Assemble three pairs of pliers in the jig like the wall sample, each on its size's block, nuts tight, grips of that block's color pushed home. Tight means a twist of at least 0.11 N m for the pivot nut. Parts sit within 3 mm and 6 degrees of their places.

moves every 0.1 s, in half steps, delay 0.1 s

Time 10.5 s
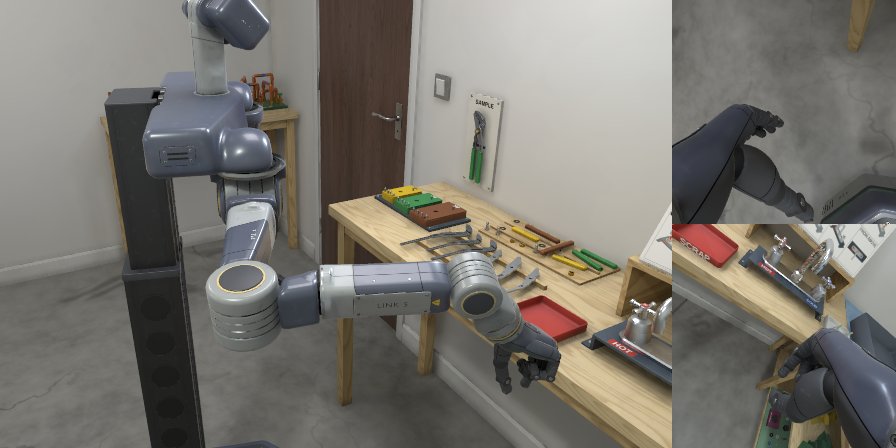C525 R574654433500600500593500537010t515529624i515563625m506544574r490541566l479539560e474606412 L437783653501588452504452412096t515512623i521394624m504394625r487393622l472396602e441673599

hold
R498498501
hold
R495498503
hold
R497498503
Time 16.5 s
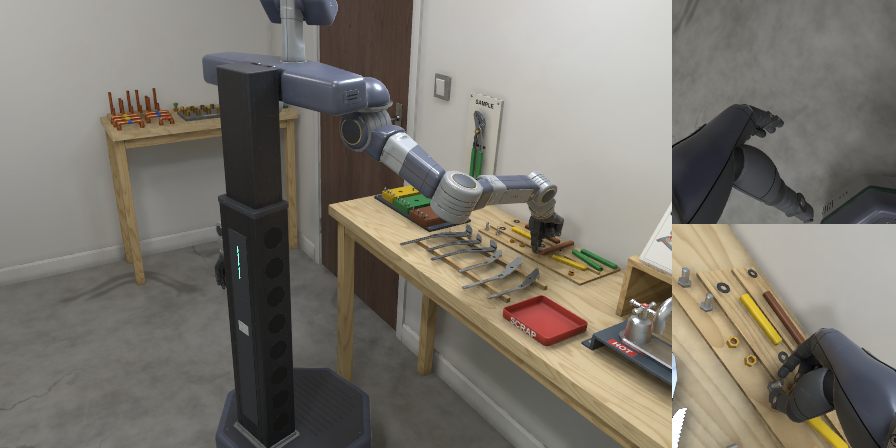C525 R644686620500600500560500580005t515532624i515561626m506544574r490541566l479539560e569624551 L408783730526588460549452427096t515512623i521394624m504394625r487393622l472396602e441673686

Rt500504500i501495500
Rt500504500i500495500
Rt500504500i501495500
Rt500504500i501494500
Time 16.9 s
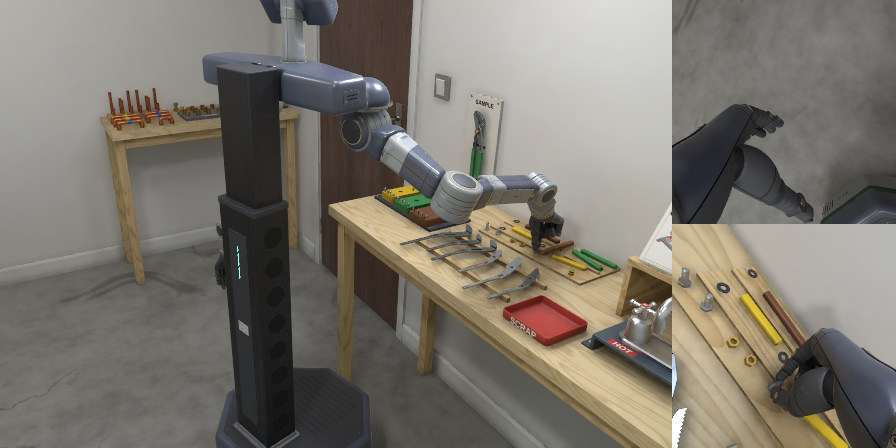C525 R644686620500600500560500580000t515536625i516556626m506544574r490541566l479539560e569624551 L408783730526588460549452427096t515512623i521394624m504394625r487393622l472396602e441673686

Rt501503499i501496499
Rt501507497i501492496m500500498r500500498l500500498
Rt502512495i502488494m500500497r500500497
Ri502490495m500500497l501500497
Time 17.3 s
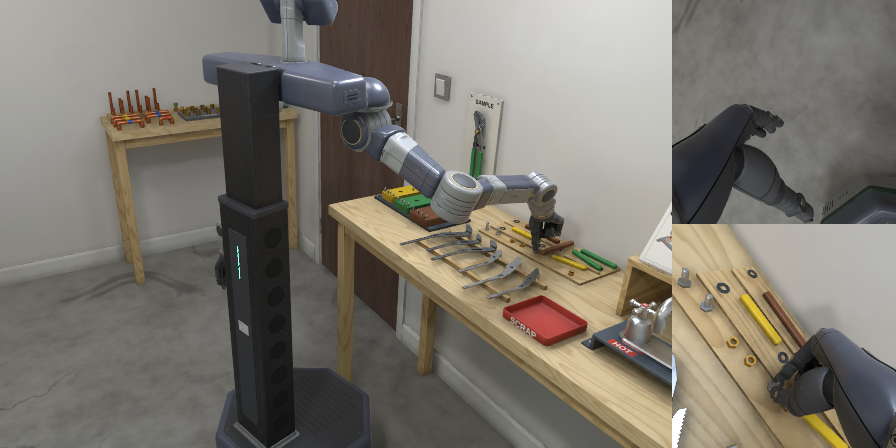C525 R644686620500600500560500580000t515536624i516554625m506544572r490540564l479539558e569624551 L408783730526588460549452427096t515512623i521394624m504394625r487393622l472396602e441673686

Rt501513496i502489496m500500497r500500497
Ri502488496m500500497r500500497l501501498
Rm500500497l500500498
Rt502511497i502487495m500500497r500500497l500500498
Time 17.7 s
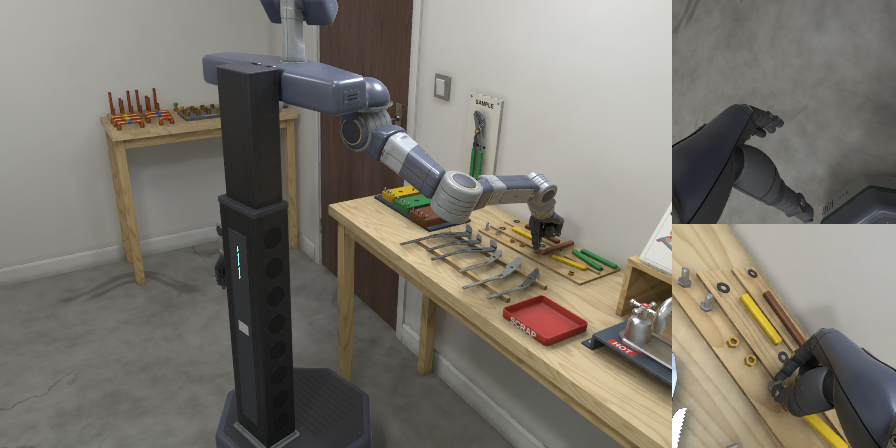C525 R644686620500600500560500580000t514538624i517555626m506544569r490540561l479540556e569624551 L408783730526588460549452427096t515512623i521394624m504394625r487393622l472396602e441673686

hold
Rm500500497r500500497l500501498
R498494499
R498468499m500500497r500501498l500501498e504476493
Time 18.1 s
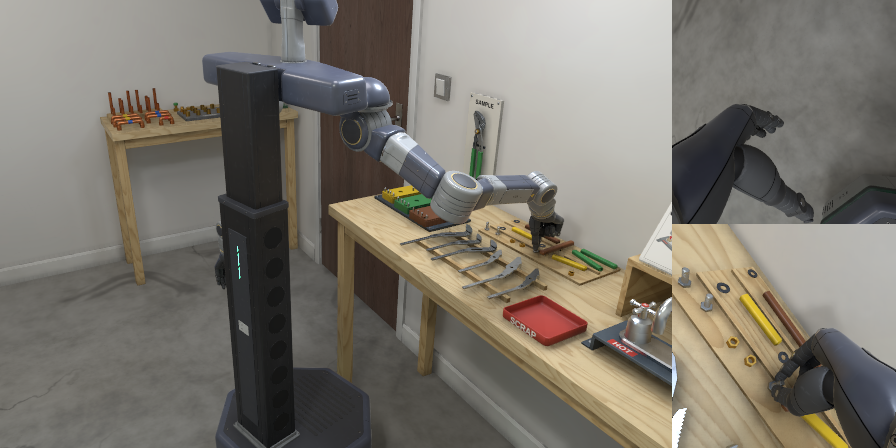C525 R644686620500600500560500580000t515537624i517555626m506544566r491540558l479540553e569624551 L408783730526588460549452427096t515512623i521394624m504394625r487393622l472396602e441673686

R493440504
R471428525
R446434548t503512496m500501498r499501499l500501499
R428456562501498498500e501466490
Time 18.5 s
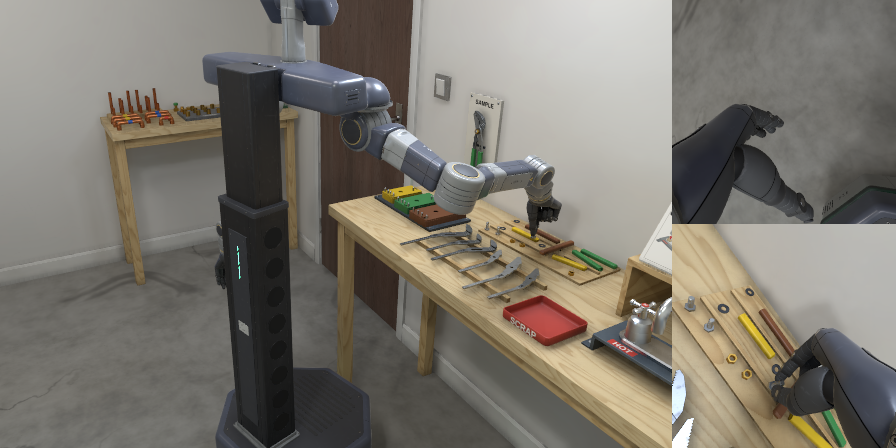C525 R638673625500600500560500580000t515537624i517555626m506544564r490541557l478541552e570616548 L408783730526588460549452427096t515512623i521394624m504394625r487393622l472396602e441673686

R420478570501496498500e505476497
R416490575502496501500r500501499e509488504
R416496577502496501500e515496512
R416498575502494499500e518506519
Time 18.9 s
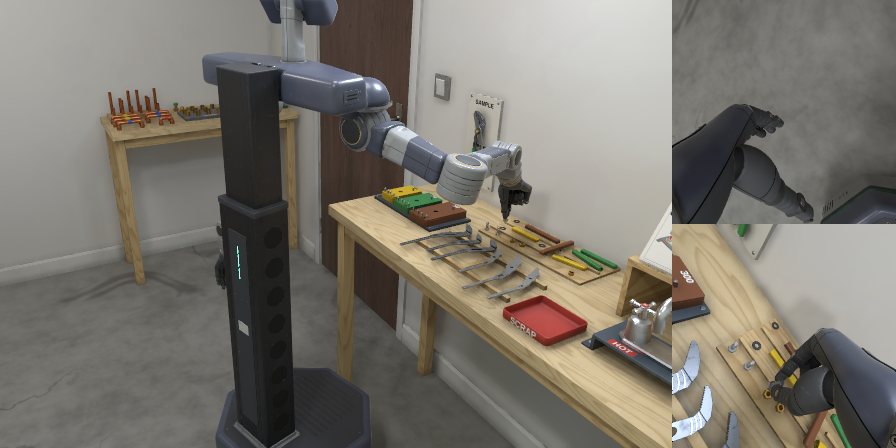C525 R621670642501600501558498582000t515537624i517555626m506545562r490542556l478542551e572612549 L408783730526588460549452427096t515512623i521394624m504394625r487393622l472396602e441673686

R414500575504494499500e520516526
R415498573504496499500e524518533
R415498573502496499500
R416500575502494499500
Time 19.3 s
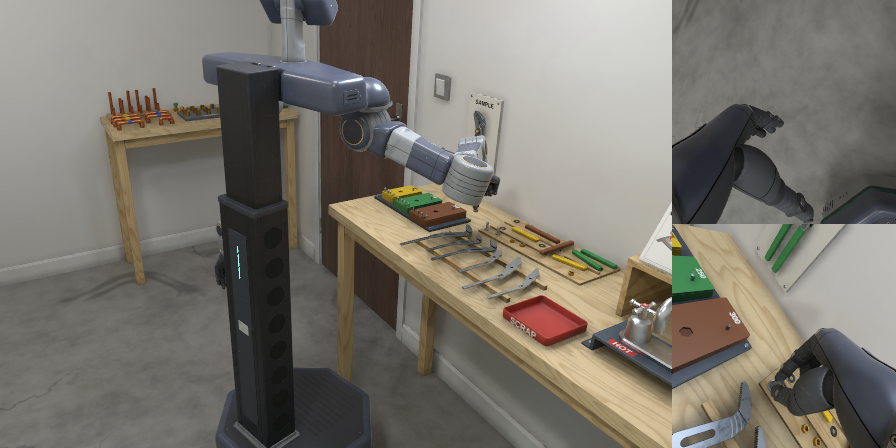C525 R603670658503600503554496584000t515537624i517555626m506545562r490542556l478542551e577616556 L408783730526588460549452427096t515512623i521394624m504394625r487393622l472396602e441673686

R416500575
R419504572502496499500
R424512567502496499500e525538569
R444526547e514532555
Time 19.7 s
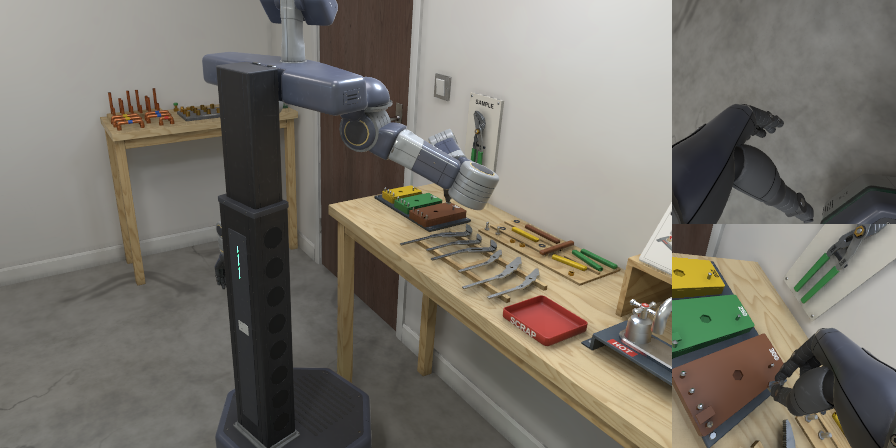C525 R586671674503600505551494586000t515537624i517555626m506545562r490542556l478542551e583625571 L408783730526588460549452427096t515512623i521394624m504394625r487393622l472396602e441673686

R466534526e503528534
R485522510
hold
hold
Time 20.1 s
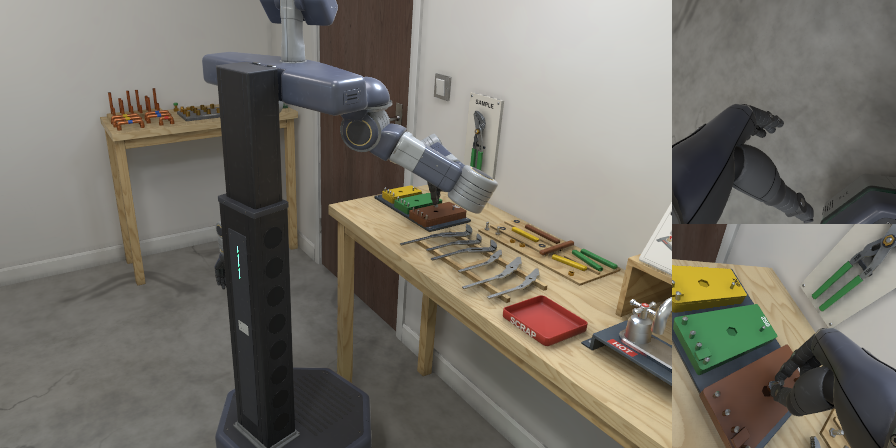C525 R582676678503600505551494586000t515537624i517555626m506545562r490542556l478542551e584629576 L408783730526588460549452427096t515512623i521394624m504394625r487393622l472396602e441673686

hold
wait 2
R501500498
R502500499
hold
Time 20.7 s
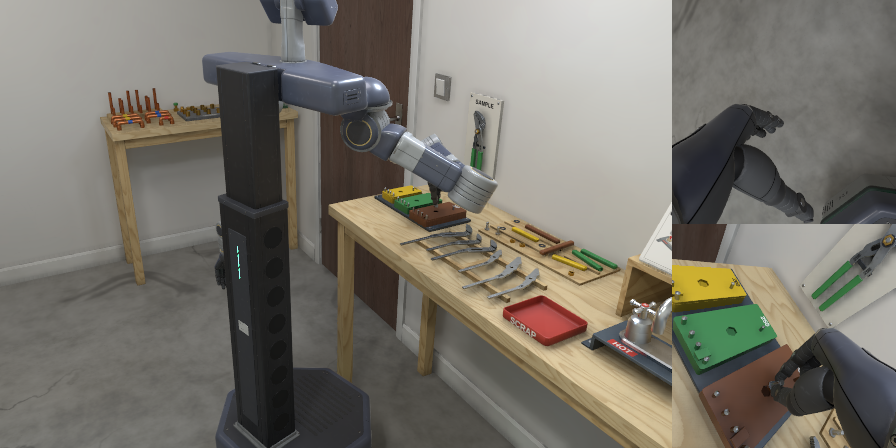C525 R582676678503600505551494586000t515537624i517555626m506545562r490542556l478542551e584629575 L408783730526588460549452427096t515512623i521394624m504394625r487393622l472396602e441673686

hold
R499500498
hold
R499502498500506500500
R499508498498514499500
R499514498496520501500
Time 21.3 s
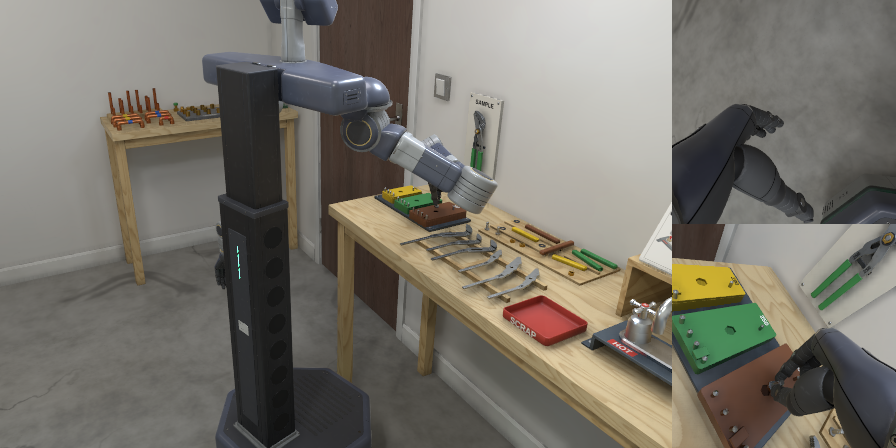C525 R582677678503600505554494584000t515537624i517555626m506545562r490542556l478542551e583630576 L408783730526588460549452427096t515512623i521394624m504394625r487393622l472396602e441673686

R499516498496520501500
R499516498498514501500
R499516498
R499510498500502500500t502506498i501494498
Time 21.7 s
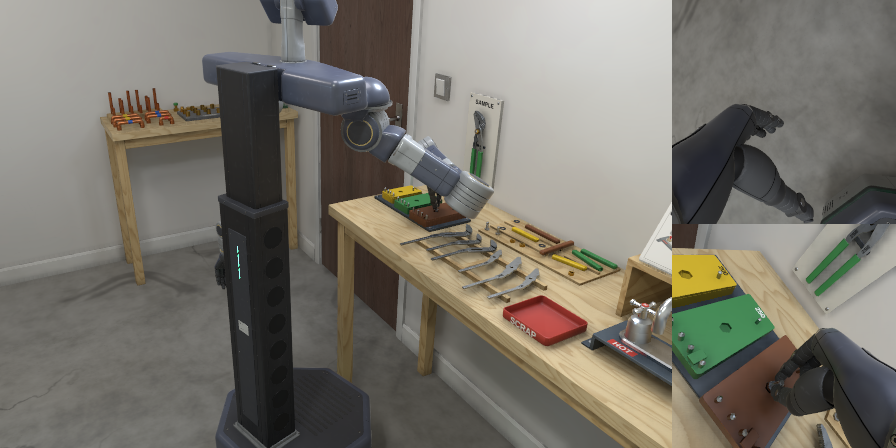C525 R582681678503600502564497577000t515537624i517555626m506545562r490542556l478542551e582634579 L408783730526588460549452427096t515512623i521394624m504394625r487393622l472396602e441673686

R498504499t499500500i500499500
Rt500498500i500502500
Rt500497500i500503500
Rt501496500i500504500
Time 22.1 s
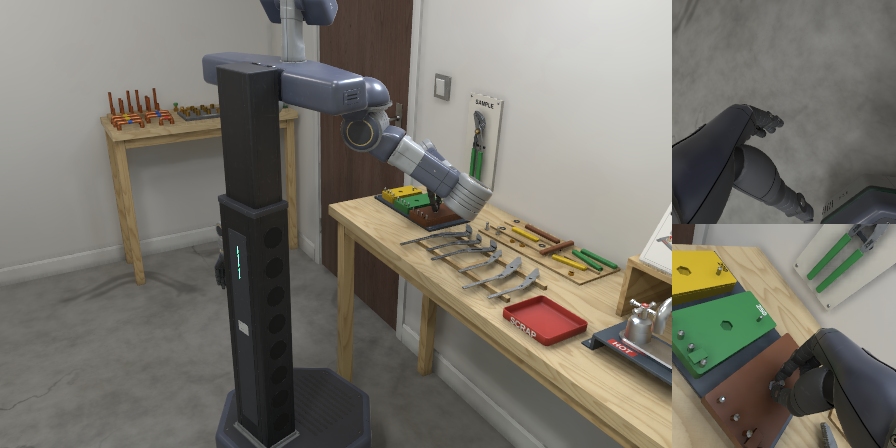C525 R582681678503600502564497577000t515535624i517556626m506545562r490542556l478542551e582635579 L408783730526588460549452427096t515512623i521394624m504394625r487393622l472396602e441673686

Rt500495500i499507500m500500502r500499502l500499501
Rt500497500i499505500m500497504r500497503l500500503
Rm500500506r500498506l500499504
Ri499501500m500498506r500499504
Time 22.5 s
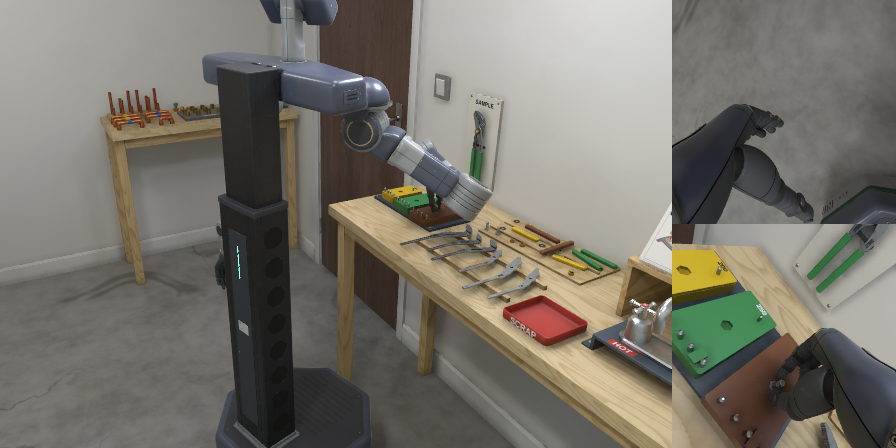C525 R582682678503600502564497577007t515531624i516562626m506543565r490540558l478541553e582635579 L408783730526588460549452427096t515512623i521394624m504394625r487393622l472396602e441673686

Rm500500507r500500503l501497504
Rr500500502l501498503
Rm500501504r500500502l501499503
Rr500500502
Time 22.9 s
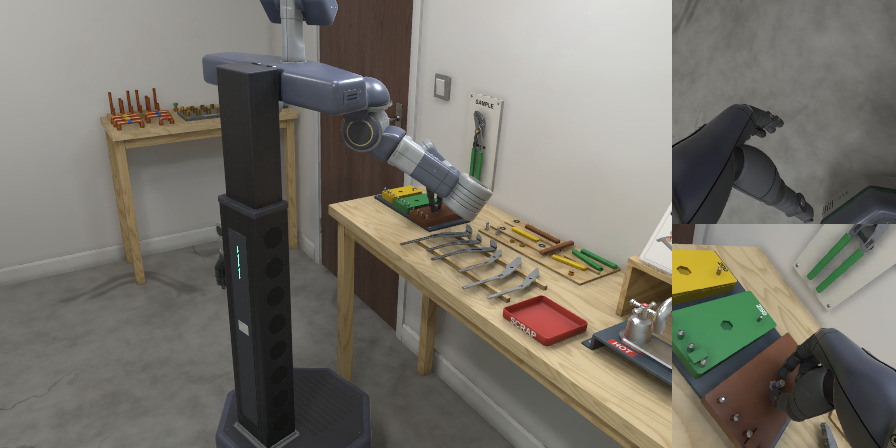C525 R582682678503600502564497577007t515531624i515563626m506543573r490540563l479539557e582635579 L408783730526588460549452427096t515512623i521394624m504394625r487393622l472396602e441673686

Rr500500502l500500502
Rr500500502
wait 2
R499474498t500498500i500501500r500500501
R503450495e516470500
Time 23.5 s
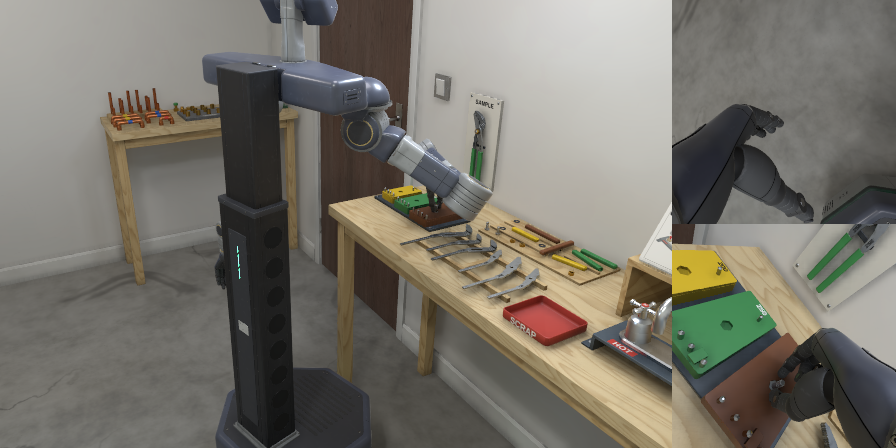C525 R582681678503600502564497577008t515531624i515563626m506544574r490540565l478539560e583634579 L408783730526588460549452427096t515512623i521394624m504394625r487393622l472396602e441673686

R528444480500496500500e514456477
R553454464500488500500
R570474452499474502500
R578492446498460501500
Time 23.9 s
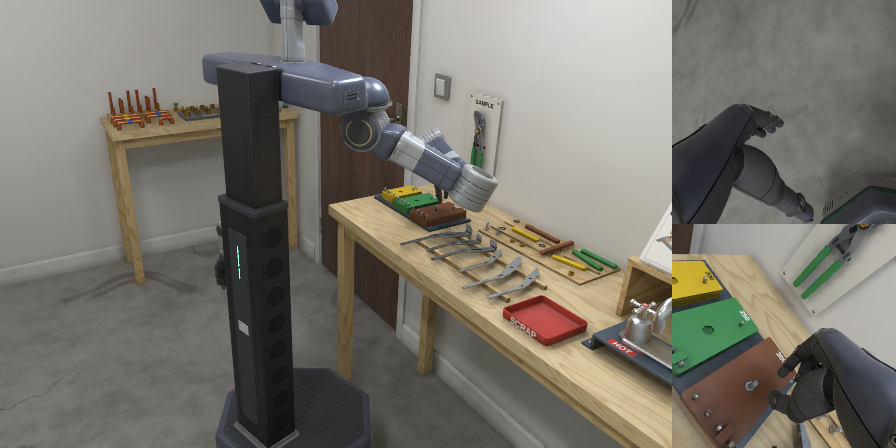C525 R590671673503600502558497581010t515529624i515564626m506544574r490540566l479539560e583624570 L408783730526588460549452427096t515512623i521394624m504394625r487393622l472396602e441673686

R578498448498454501500
R575498451499452502500
R574498453499452502500
R575498451499450502500
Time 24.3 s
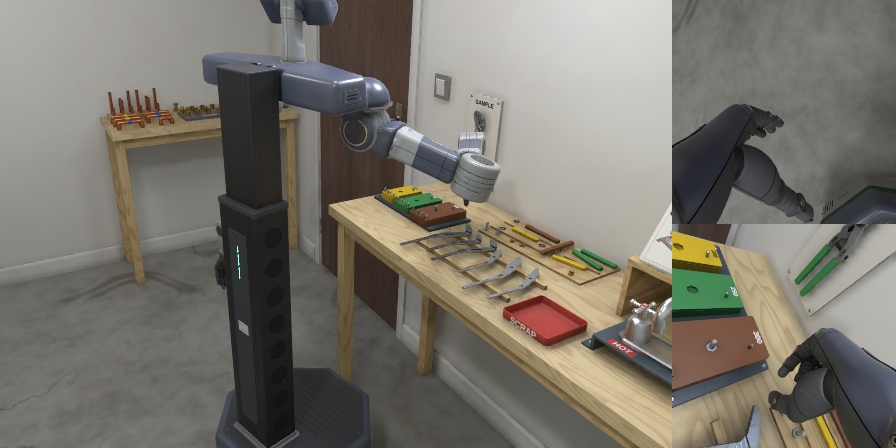C525 R607670661501600501529499596010t515529624i515564626m506544574r490540566l479539560e581615560 L408783730526588460549452427096t515512623i521394624m504394625r487393622l472396602e441673686

R573504451500452500500
R570512454500458500500
R553524462498472499500
R531532477498486499500e506512516
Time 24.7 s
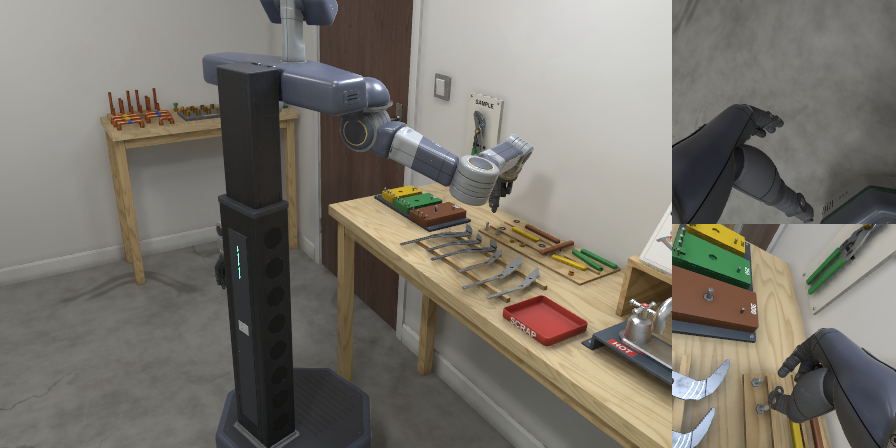C525 R624673651500600500496500600010t515529624i515564626m506544574r490540566l479539560e581619564 L408783730526588460549452427096t515512623i521394624m504394625r487393622l472396602e441673686

R513526489e500508506
Re499504502
hold
R498498499
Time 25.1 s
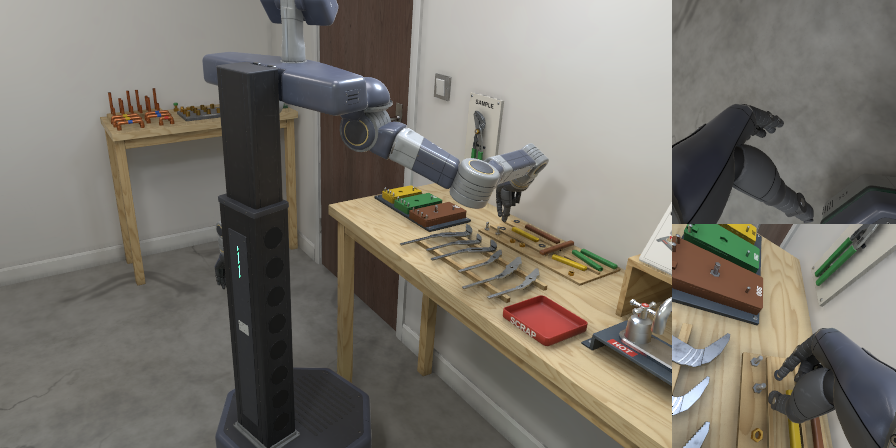C525 R626676649500600500494500600010t515529624i515564626m506544574r490540566l479539560e582621565 L408783730526588460549452427096t515512623i521394624m504394625r487393622l472396602e441673685

hold
hold
hold
R494512498
R489532501502500499500
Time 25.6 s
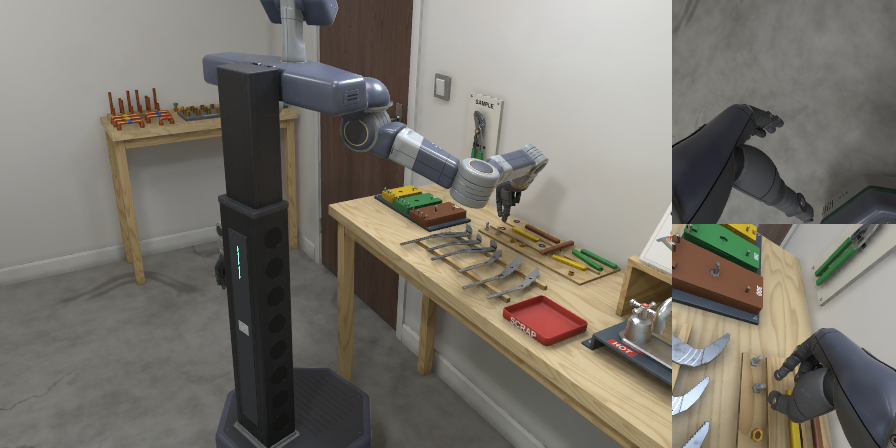C525 R626678649500600500494500600010t515529624i515564626m506544574r490540566l479539560e581621565 L408783730526588460549452427096t515512623i521394624m504394625r487393622l472396602e441673685

R489544501
R494542500e495518505
R498530499
hold
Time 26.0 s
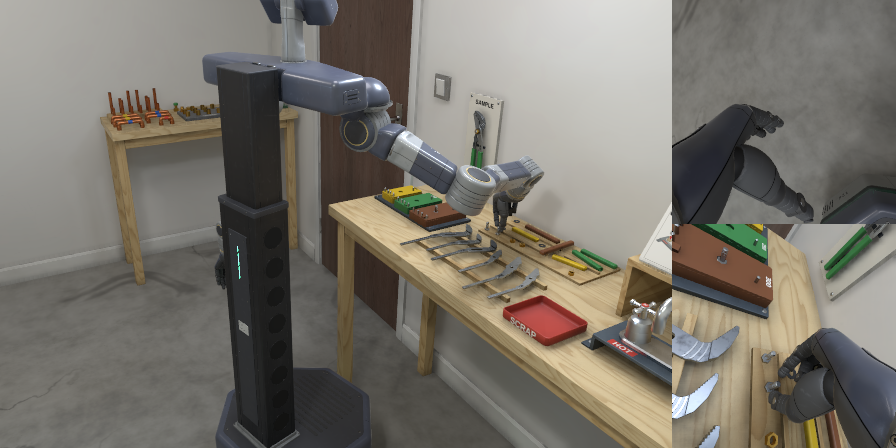C525 R625686649500600501494499600010t515529624i515564626m506544574r490540566l479539560e580625565 L408783730526588460549452427096t515512623i521394624m504394625r487393622l472396602e441673686

hold
Rt500501500i500498500
Rt500505500i500494500
hold
Rt500505500i501493500
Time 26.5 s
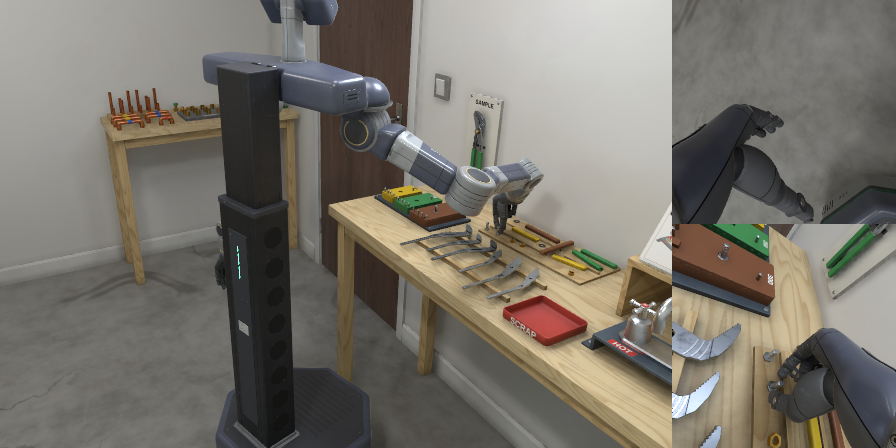C525 R625686649500600501494499600004t515532624i516559626m506544574r490540566l479539560e580626565 L408783730526588460549452427096t515512623i521394624m504394625r487393622l472396602e441673686

Rt500504500i501493500
Rt500504500i501493499
Rt500504500
Rt500504499i501494498
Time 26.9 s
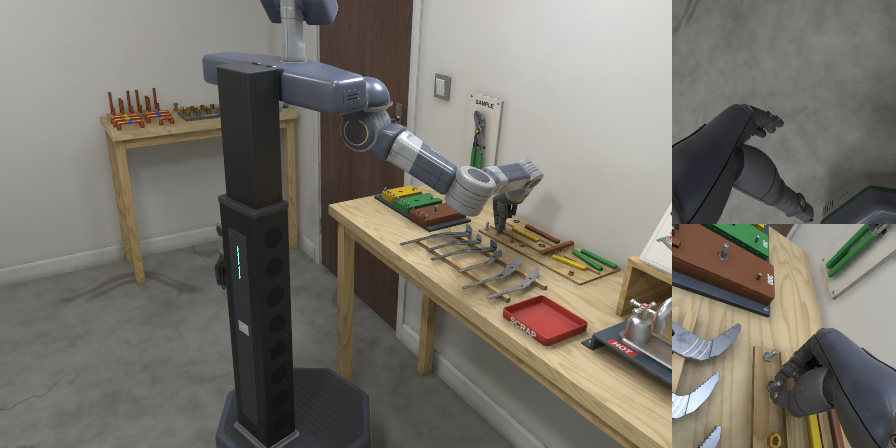C525 R625686650500600501494499600000t515535625i516554626m506544574r490540566l479539560e580626565 L408783730526588460549452427096t515512623i521394624m504394625r487393622l472396602e441673686

Rt501508497i502491497m500500498r500501498l500501498
Rt501512495i502487495m500500497r500500497l501500497
Rm500500497l501501497
Rm500500497r500500497l501501497
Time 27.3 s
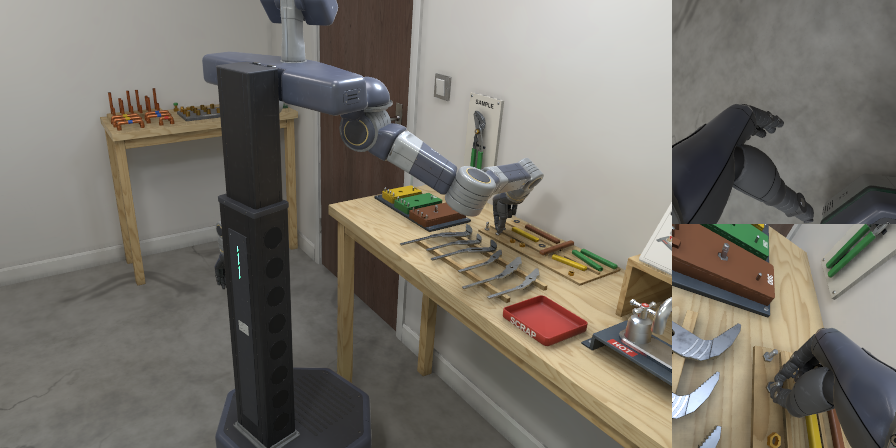C525 R625686649500600501494499600000t515536624i516553626m506544572r490540564l479539558e580626565 L408783730526588460549452427096t515512623i521394624m504394625r487393622l472396602e441673686

Ri502488496m500500497r500500497
Rt502512497m500500497r500500497l500500498
Rm500500497r500500497l500500498
hold
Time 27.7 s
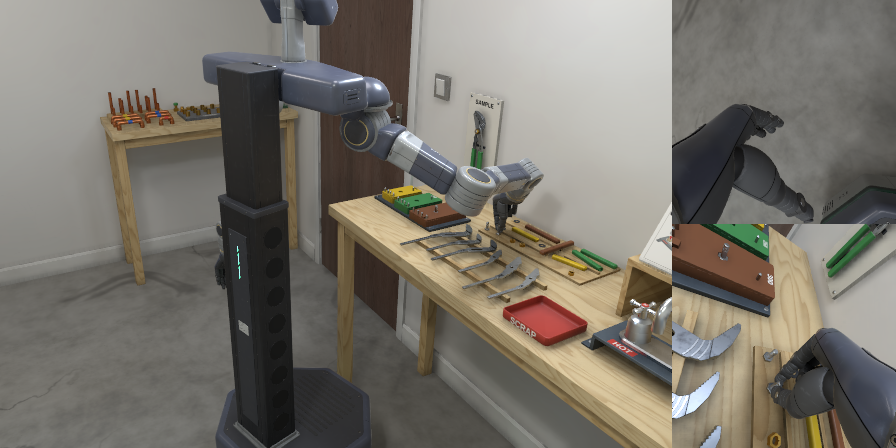C525 R625686650500600501494499600000t515536624i516553626m506544568r490540561l479540555e580626565 L408783730526588460549452427096t515512623i521394624m504394625r487393622l472396602e441673686

Rm500500497r500501497l500501498
hold
R498484499m500500497l500501498
R498456499m500501498r499501498
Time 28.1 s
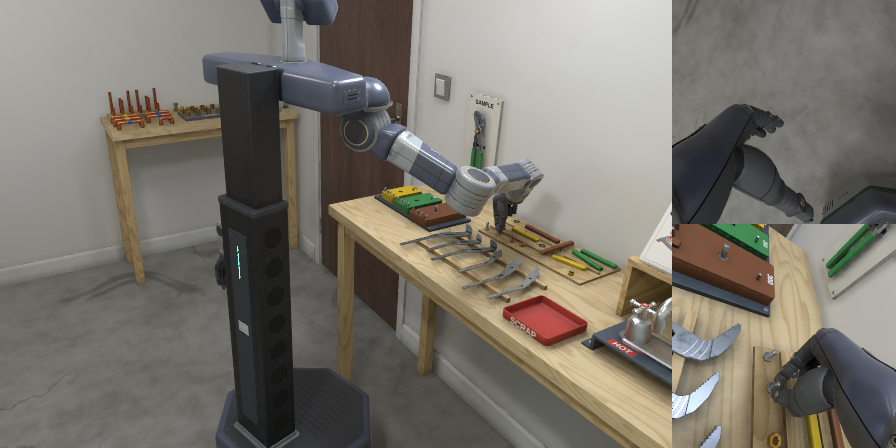C525 R625686649500600501494499600000t515536624i516553626m506544565r490541558l479541553e580625565 L408783730526588460549452427096t515512623i521394624m504394625r487393622l472396602e441673686

R485436510
R463432530e512462495
R446444548500504500500t503512496m500500499r500502499e513464499
R432464561500508500500e513476507
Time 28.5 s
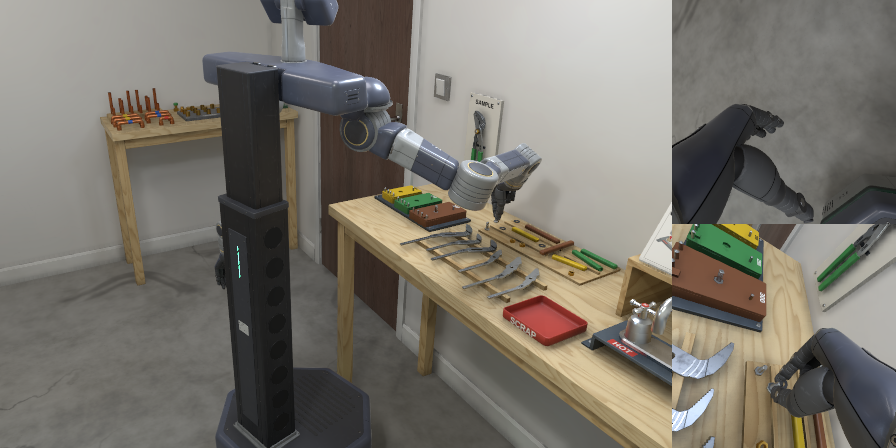C525 R618672656500600501495499600000t515536624i516553626m506545563r490542556l478541551e582618564 L408783730526588460549452427096t515512623i521394624m504394625r487393622l472396602e441673686

R424484567502514501500e513484514
R424494569504518501500
R424498567504520501500
R424498567504522499500
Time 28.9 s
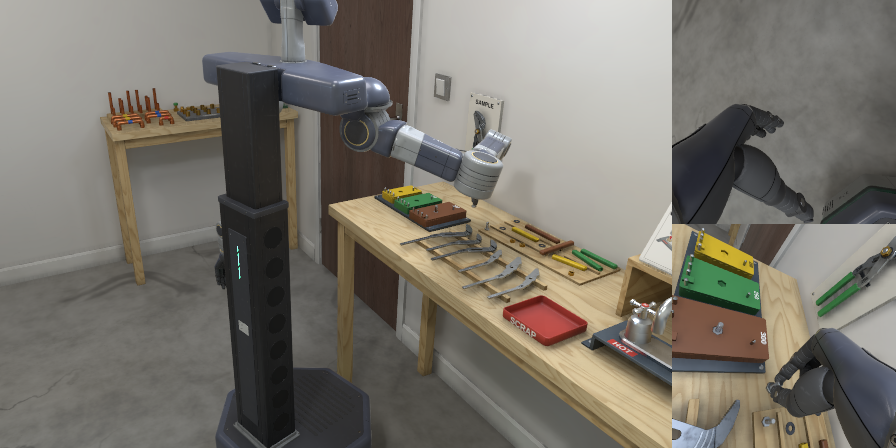C525 R604670669500600502505498600000t515536624i516553626m506545563r490543556l478541551e585615568 L408783730526588460549452427096t515512623i521394624m504394625r487393622l472396602e441673686

R422498566504522499500e525488548
R422498566504522501500e524500558
R424498569504522501500
R424498569502522499500
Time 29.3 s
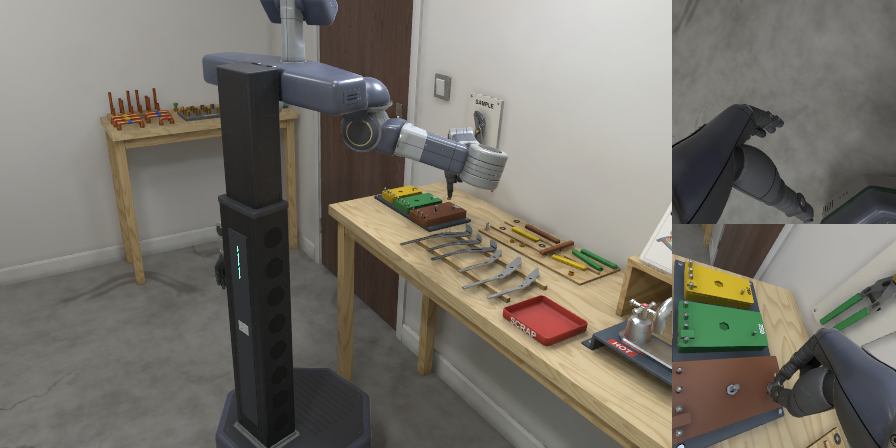C525 R586670686501600504523496597000t515536624i516553626m506545563r490543556l478541551e590616580 L408783730526588460549452427096t515512623i521394624m504394625r487393622l472396602e441673686

R427504566502520499500
R430512562502518499500e504538588
R444520547502512499500e498532572
R466530528e493526544
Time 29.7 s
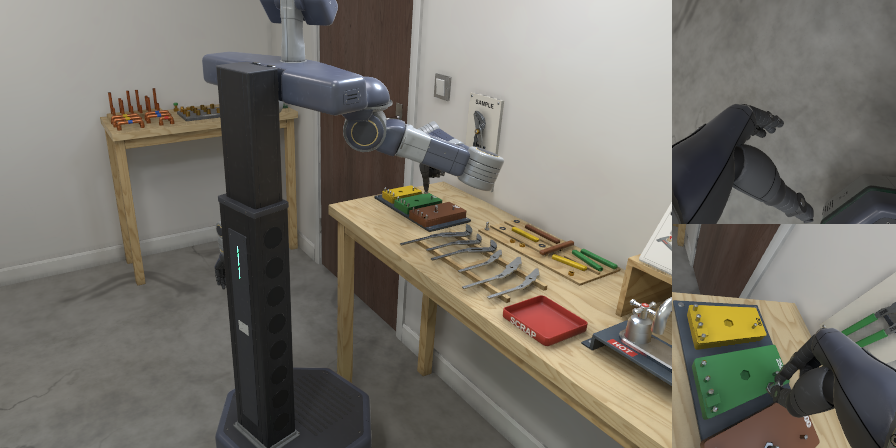C525 R573672698503600505533494594000t515536624i516553626m506545563r490543556l478541551e591624598 L408783730526588460549452427096t515512623i521394624m504394625r487393622l472396602e441673686

R484526512
R495512503
R499502498
hold
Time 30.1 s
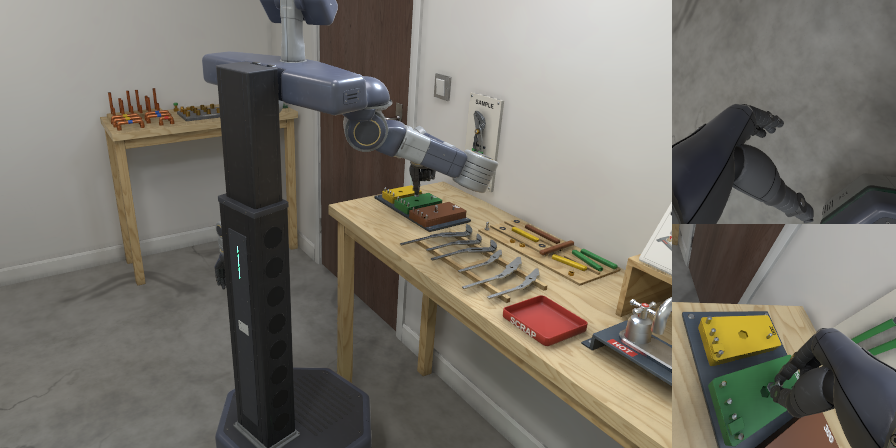C525 R570676701503600505535494594000t515536624i516553626m506545563r490543556l478541551e590626601 L408783730526588460549452427096t515512623i521394624m504394625r487393622l472396602e441673686

hold
R501502496502506501500
R502508494504516501500
R500512494504522501500
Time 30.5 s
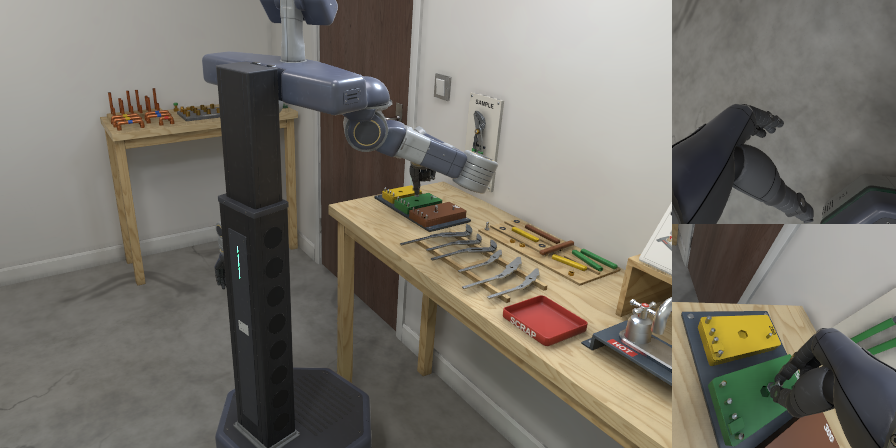C525 R570677701503600506538493592000t515536624i516553626m506545563r490543556l478541551e590628600 L408783730526588460549452427096t515512623i521394624m504394625r487393622l472396602e441673686

R499514496504520501500
R499514498502512501500
R499514498i502488496
R499510498t501505498i501494498
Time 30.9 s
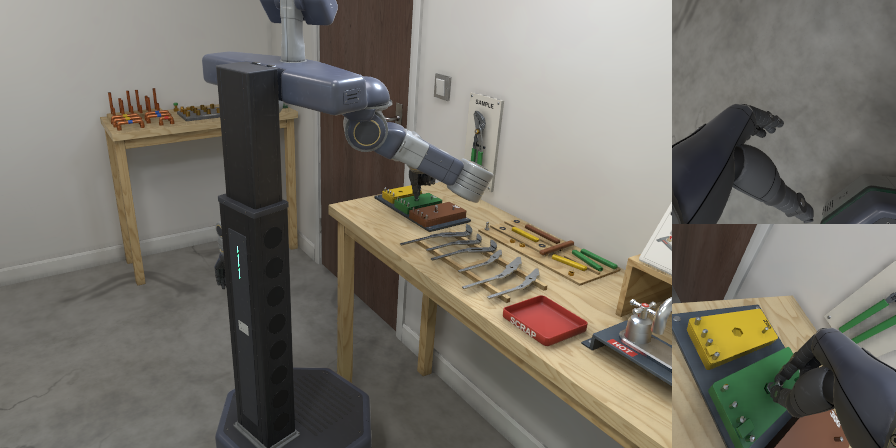C525 R570680701503600508549492587000t515536624i516553626m506545563r490543556l478541551e587633601 L408783730526588460549452427096t515512623i521394624m504394625r487393622l472396602e441673686

R501504498t500499500i500499500
Rt500498500i500501500
Rt500498500i500503500
Rt500497500i499504500
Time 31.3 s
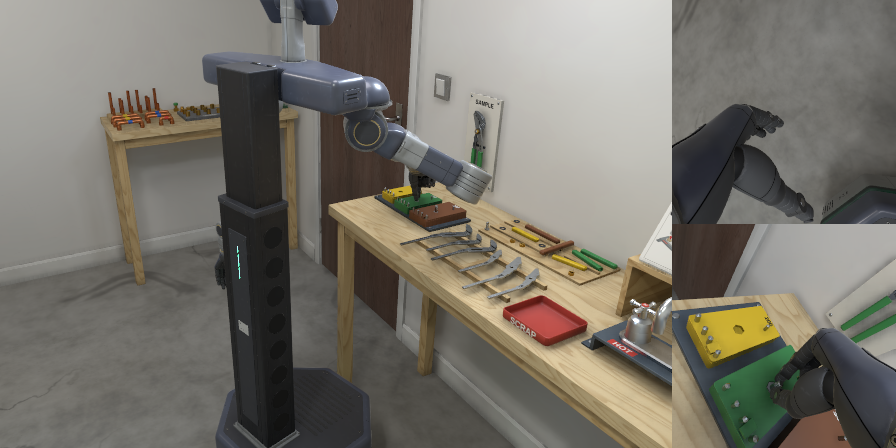C525 R570681701503600508549492587001t515534624i516555626m506545563r490543556l478541551e587633601 L408783730526588460549452427096t515512623i521394624m504394625r487393622l472396602e441673686

Rt500494500i499510499m500499503r500498502l500499502
Rt500496500i499508499m500500504r500499504l501497503
Rt500499500i499505499m500497506r500498507l501498505
Ri500501500m500499507l500500504
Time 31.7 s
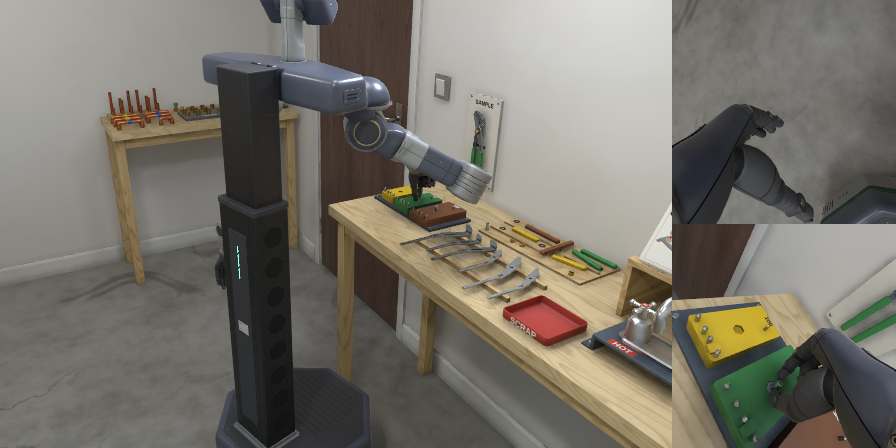C525 R570681701503600508548492587010t515529624i515563625m507544566r490542559l479539554e587633601 L408783730526588460549452427096t515512623i521394624m504394625r487393622l472396602e441673686

Rt500502500m500500504r500500504l500500503
Rm500501504r500500502
Rr500500502l500500502
R499500498r500500502
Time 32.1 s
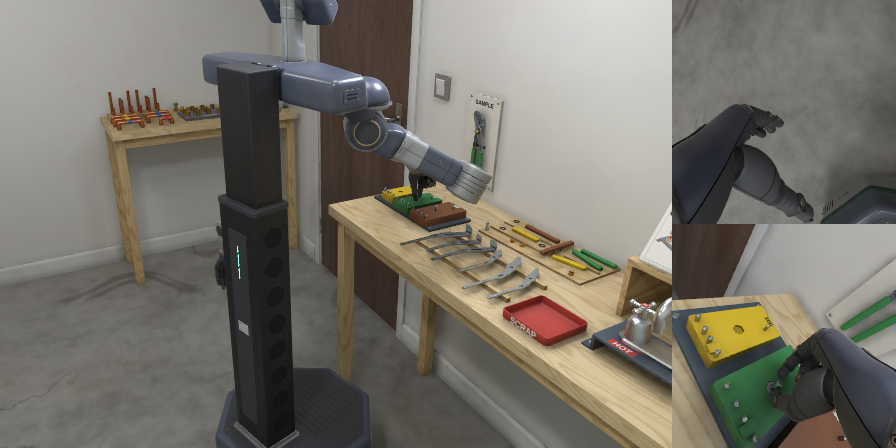C525 R570681701503600508548492587007t515531624i516563625m507543572r490541564l478539558e587633601 L408783730526588460549452427096t515512623i521394624m504394625r487393622l472396602e441673686

Rm500500502r500500502l500500502
Rr500499501l501500501
Rr500499501
Rt500499500i499501500
R499482498t500498500e507486506
R501456498i500501500e514472508
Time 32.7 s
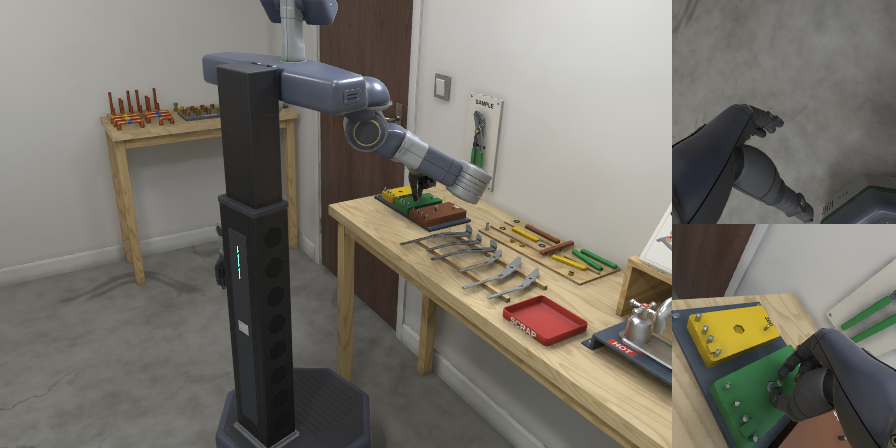C525 R570680700503600508549492587008t515530624i515564625m507543574r490540566l479539559e588632601 L408783730526588460549452427096t515512623i521394624m504394625r487393622l472396602e441673686

R517446484500498500500t500499500
R543452462500496500500
R564468445498488499500
R573486436498480501500e502452407
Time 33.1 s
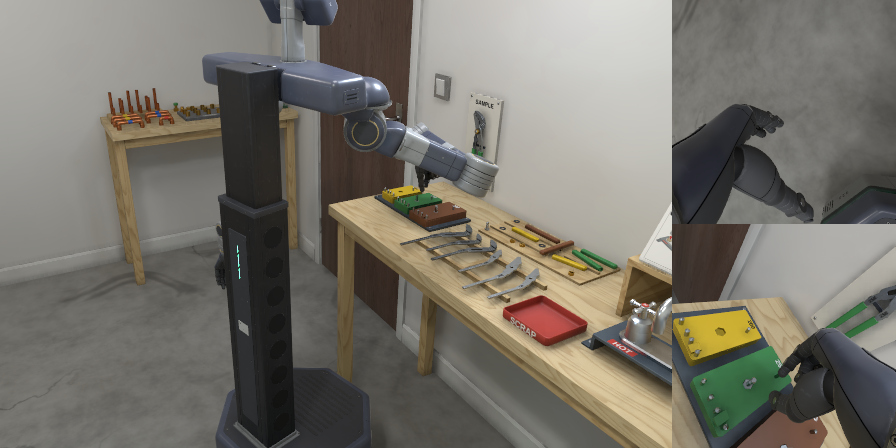C525 R578670694503600507544492589009t515529624i515564625m507543574r490540566l479539559e590625591 L408783730526588460549452427096t515512623i521394624m504394625r487393622l472396602e441673686

R576498433495474503500e496446412
R578500434496470501500e490448419
R578500434496466501500e487454432
R577498436496466501500
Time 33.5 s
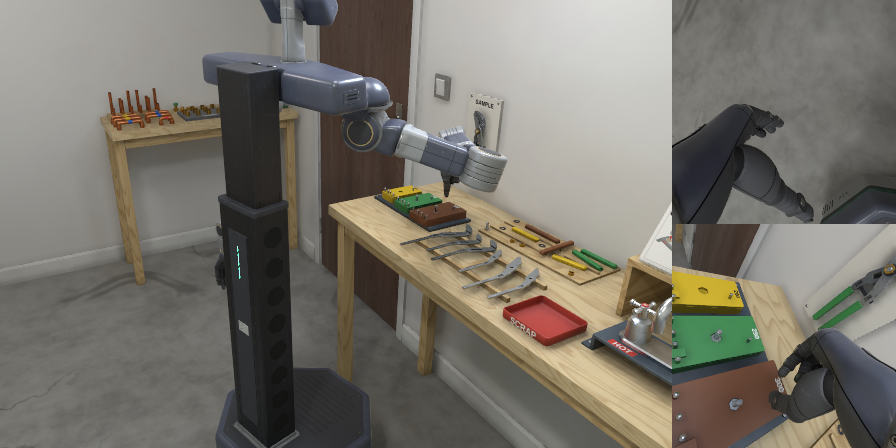C525 R595670679501600504524496597009t515529624i515564625m507543574r490540566l479539559e588614573 L408783730526588460549452427096t515512623i521394624m504394625r487393622l472396602e441673686

R575498435496468501500
R573498434496468499500
R570504438496470499500
R567512441496474499500
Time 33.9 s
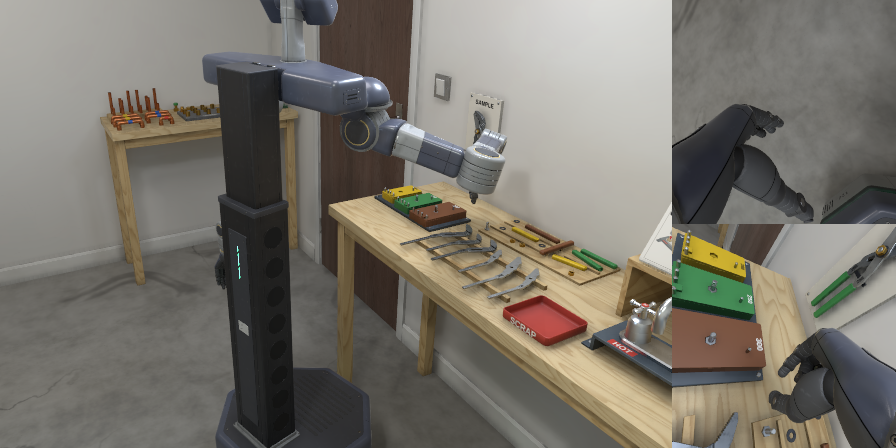C525 R612670665500600502502498600009t515529624i515564625m507543574r490540566l479539559e584615567 L408783730526588460549452427096t515512623i521394624m504394625r487393622l472396602e441673686

R552524454496484499500e496518501
R532532471498492499500e498512501
R514526485
hold
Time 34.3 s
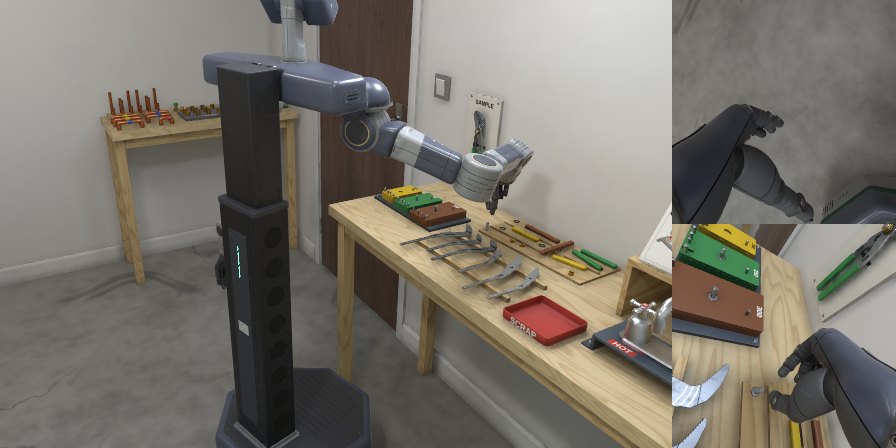C525 R620676658500600500494500600009t515529624i515564625m507543574r490540566l479539559e584618567 L408783730526588460549452427096t515512623i521394624m504394625r487393622l472396602e441673686

hold
hold
R498500499
hold
R498500501
